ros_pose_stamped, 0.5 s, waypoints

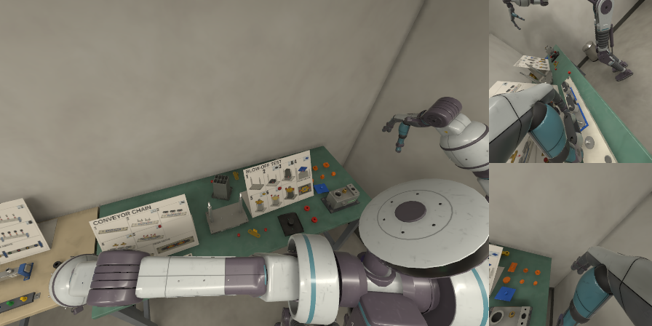R 667 -275 1340, 0 0 -100, 100 0 0, 119, tips 21 -14 152, 30 130 154, 6 130 155. L 112 899 926, 23 11 -97, -42 91 0, 48, tips 22 -12 153, 22 -105 155, 8 -56 78. Base. Camera -167 371 2012, 68 3 -73, 6 -100 1
right_pose: {position: {x: 0.6670, y: -0.2754, z: 1.3405}, orientation: {x: -0.707, y: -0.707, z: 0.000, w: 0.000}}
right_gripper: {position: 0.1190}
right_thumb: {thumb_x: 0.0213, thumb_y: -0.0136, thumb_z: 0.1519}
right_index: {index_x: 0.0300, index_y: 0.1296, index_z: 0.1536}
right_middle: {middle_x: 0.0057, middle_y: 0.1303, middle_z: 0.1545}
left_pose: {position: {x: 0.1124, y: 0.8990, z: 0.9264}, orientation: {x: -0.213, y: 0.968, z: 0.029, w: 0.126}}
left_gripper: {position: 0.0483}
left_thumb: {thumb_x: 0.0216, thumb_y: -0.0119, thumb_z: 0.1532}
left_index: {index_x: 0.0215, index_y: -0.1053, index_z: 0.1545}
left_middle: {middle_x: 0.0085, middle_y: -0.0558, middle_z: 0.0785}
base: {forward: 0.0000, left: 0.0000, turn_left: 0.000}

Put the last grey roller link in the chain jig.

right_pose: {position: {x: 0.6669, y: -0.2756, z: 1.3404}, orientation: {x: -0.707, y: -0.707, z: 0.000, w: 0.000}}
left_pose: {position: {x: 0.1128, y: 0.8993, z: 0.9194}, orientation: {x: -0.224, y: 0.966, z: 0.028, w: 0.130}}
left_gripper: {position: 0.0334}
left_thumb: {thumb_x: 0.0223, thumb_y: -0.0305, thumb_z: 0.1518}
left_index: {index_x: 0.0233, index_y: -0.0866, index_z: 0.1535}
left_middle: {middle_x: 0.0085, middle_y: -0.0558, middle_z: 0.0784}
base: {forward: -0.0001, left: 0.0001, turn_left: 0.000}
